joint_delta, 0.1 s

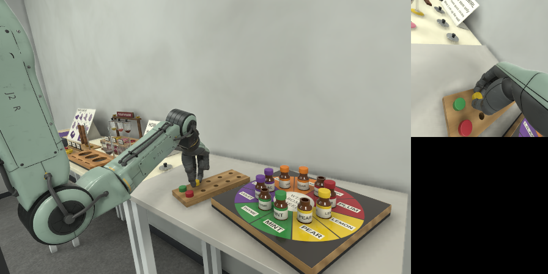R joints -38 -1 113 15 -78 -23, 403 341 44, 0 0 -100, 46 89 0, 16, tips 20 37 149, 30 72 150, 8 74 150, -13 49 71. Torso joints 692. Base. Camera 307 -401 384, 19 95 -24, 97 -22 -8

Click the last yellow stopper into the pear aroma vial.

R509513536500451509485t504534486i497482493m499483492r500501498 B500500500
